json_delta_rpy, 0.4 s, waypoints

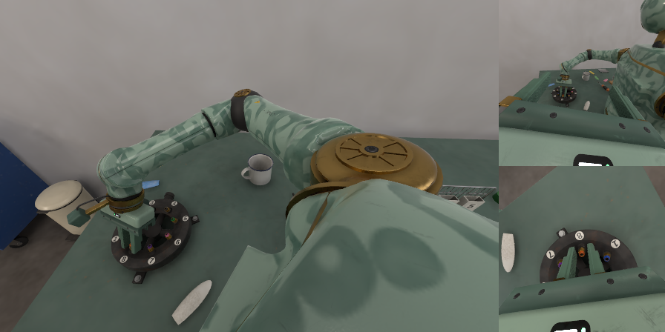R 458 -111 62, -2 38 -93, 99 10 2, 22. L 313 241 408, 10 -99 -7, -99 -10 -12, 110. Base. Head -61 44. Camera 105 -72 529, 35 -63 -69, -87 -48 0

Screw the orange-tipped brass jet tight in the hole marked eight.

{"right": {"position": {"x": 0.8, "y": 1.3, "z": -0.7}, "rotation": {"roll": -0.1, "pitch": 2.2, "yaw": -6.0}}, "left": {"position": {"x": 0.7, "y": 0.3, "z": -0.2}}}
